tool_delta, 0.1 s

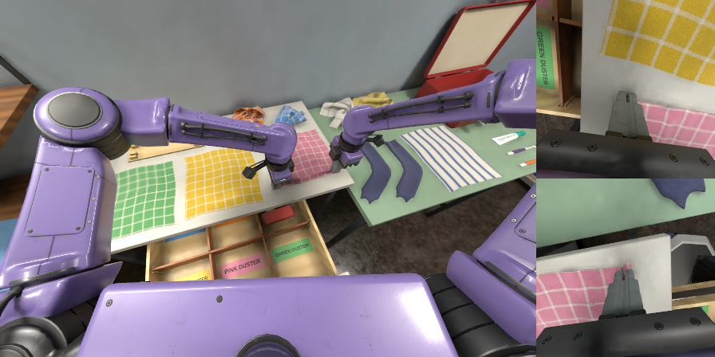R 237 517 361, 0 100 1, 28 1 -96, 2. L 26 517 296, 0 100 0, -29 0 96, 2. Base. Camera 651, 0 85 53, 100 0 0

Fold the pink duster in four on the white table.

R500502503500500500507 L500498503500500500504 B500500500
